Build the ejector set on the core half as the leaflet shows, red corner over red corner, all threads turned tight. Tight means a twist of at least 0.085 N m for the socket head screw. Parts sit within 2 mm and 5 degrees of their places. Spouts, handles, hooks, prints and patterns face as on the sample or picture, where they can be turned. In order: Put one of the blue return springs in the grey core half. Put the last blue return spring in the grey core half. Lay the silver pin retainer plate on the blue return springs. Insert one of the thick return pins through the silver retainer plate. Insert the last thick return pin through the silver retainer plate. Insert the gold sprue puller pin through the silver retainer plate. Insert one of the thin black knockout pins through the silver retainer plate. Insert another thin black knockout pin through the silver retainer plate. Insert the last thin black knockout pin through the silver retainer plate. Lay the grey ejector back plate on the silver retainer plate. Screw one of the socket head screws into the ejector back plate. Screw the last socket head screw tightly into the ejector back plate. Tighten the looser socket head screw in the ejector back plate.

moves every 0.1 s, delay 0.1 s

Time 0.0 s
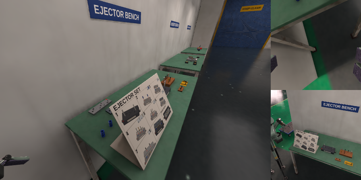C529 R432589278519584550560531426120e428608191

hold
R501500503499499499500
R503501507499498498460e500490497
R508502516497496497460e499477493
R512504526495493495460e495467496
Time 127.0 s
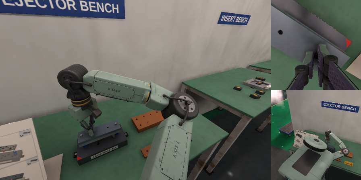C529 R455593325499600499436499423006e542556318

R501500500501556499500
R501500500500558500500e503480488
R501500500500559500500e503487491
R500500500500560500500e501495497
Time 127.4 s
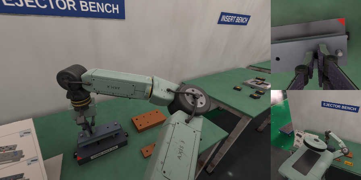C529 R455593325500600500401500489006e543548313

R500500500500561500500e500500500
R500501500500559500500e500498499
R500501500500559500500e499499499
R500501500500560499500e499501501
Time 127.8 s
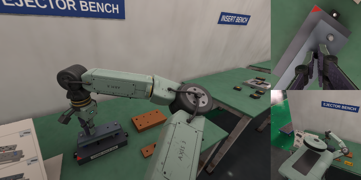C529 R455593325500600500425500566006e543547312

R500501500500561499500e499498500
R499501500500560499500e499498500
R499501500501559500500e499502501
R499501501501559500500e499503502
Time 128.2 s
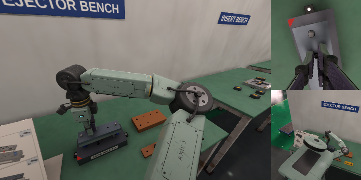C529 R454593325500600500489500599006e543547313

R500501501500559500500e499501501
R500501501500559500500e499500501
R500501501500560500500e499500500
R500501501500560500500e499501501
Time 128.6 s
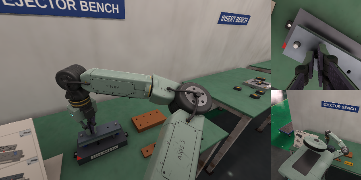C529 R454593325500600500573500568005e542547313

R500501502500559500500e499501501
R500501502500560500500e499499500
R500501502500560500500e499499500
R501501502500560500500e500500500
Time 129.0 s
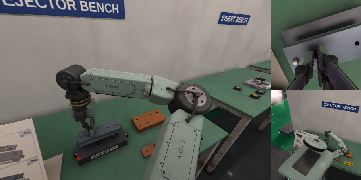C529 R454593325500600500600500503005e542547313

R501501502500558500500e500501500
R501501502500555499500e500503501
R501501501500548499511
R501501501500529500500e501494496
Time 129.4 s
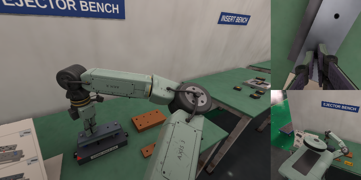C529 R454593325500600500565500424006e542546313

hold
R500501501500502500500
R500500500500498500500
R499500499500482500500
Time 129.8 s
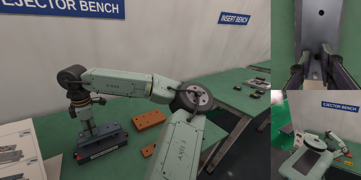C529 R454593326500600500550500413017e543546312

R499500499500464500500
R499500500500451500500
R500500500500446500500
R500500499500443500500e497514508
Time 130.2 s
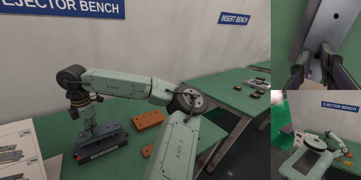C529 R454593325500600500587500450017e541554317

R500500499500443500500e499503502
R500500499501442500500e500502501
R500500499500442500500e501499499
R500500499500443500500e500501500
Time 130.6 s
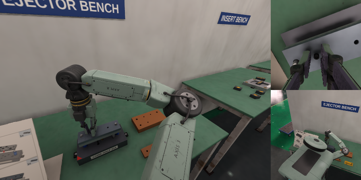C529 R454593325500600500596500529017e541555318

R501500499500443500500e501501500
R501500499500441500500e501500500
R501500500500443500500e500502501
R501500500500442500500e501500499
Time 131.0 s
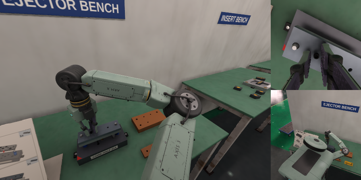C529 R454593325500600500555500584017e541556318

R501500500500442500500e501502500
R501500500500442500500e501499499
R500500500500443500500e502496498
R500500501500442500500e501499499
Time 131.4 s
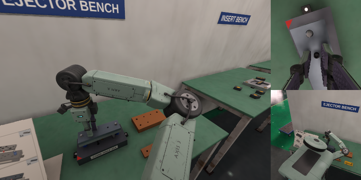C529 R455593325500600500476500597017e541556318

R501500501500443500500e501501500
R501500501500443500500e501500499
R501500500500442500500e500503501
R500500500500442500500e500500500
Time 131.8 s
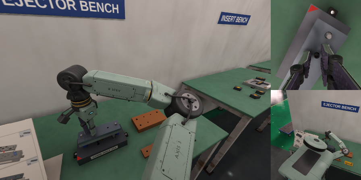C529 R455593325500600500408500540017e542556317

R499500501500442500500e499501501
R500500501500443500500e499499500
R500500501500442500500e500496498
R500500501500448500500e499499500
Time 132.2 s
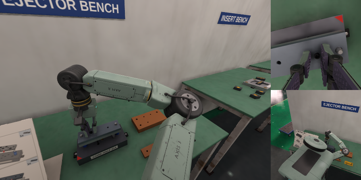C529 R455593325500600500408500460017e542556317

R500500500500454500490
R499500500500466500500e498505503
R499500501500479500500e501494497
R500500500500491500500
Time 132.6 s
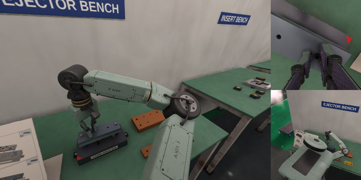C529 R455593325500600500445499416010e541556318

R501499501501497500500
hold
hold
hold
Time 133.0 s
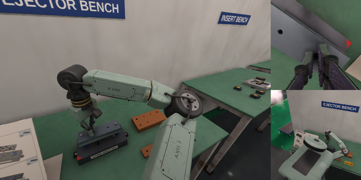C529 R455593325500600500450500413007e542556317

hold
R501499501500519500500
R501499501500538500500e504478488
R501499501500552499500
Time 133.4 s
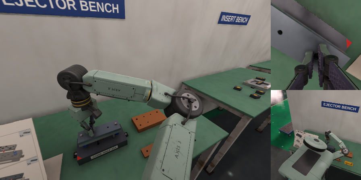C529 R455593325499600500444499417007e542555317

R501499500500557499500e502482490
R501499500500559500500e502491494
R501500500501560500500e501496497
R501500500501559499500e500500500
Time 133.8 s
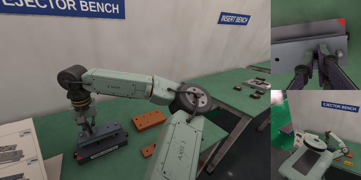C529 R455594325499600499400499490006e543547312

R501500500500559499500e500499499
R500500500500560500500e500498499
R500500500500560500500e500501501
R500500500500560500500e500499500
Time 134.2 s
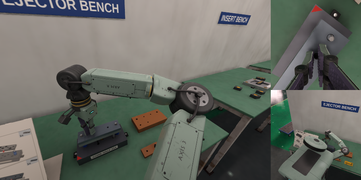C529 R455593325500600500426500567006e543547313

R500500500500559500500e500498499
R500500500501559499500e499501501
R500500501500560499500e498504503
R500500501500559500500e499499500
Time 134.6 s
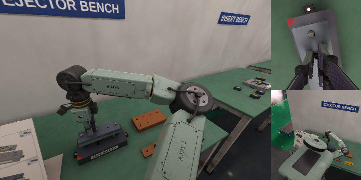C529 R454593325500600500500500600006e543548313

R500500501500559500500e500499500
R500500501501559500500e499501501
R500500501500559500500e499498499
R500500502500559499500e499499500
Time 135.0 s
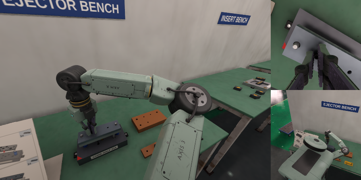C529 R454594325500600500566500575006e543548313

R500500502500560499500e499502502
R500500502500558500500e500499499
R500500502501558500500e501498499
R501500502501560499500e500501501
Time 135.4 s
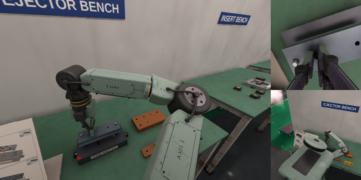C529 R454594325500600499600500502006e542547313

R501500502500558499500e500498499
R501500502500555500500e501500499
R501500501500546500512e501498498
R501500501500529500500
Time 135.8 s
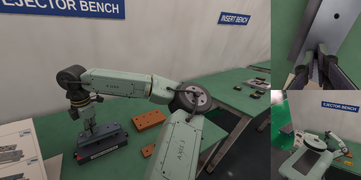C529 R454594325500600500564500423006e543547313

hold
hold
R500501500501500500500
hold
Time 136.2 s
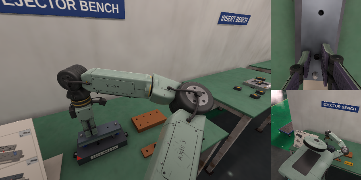C529 R454594325500600500550500413018e543546312

R500500500500500500500
hold
hold
R500493500
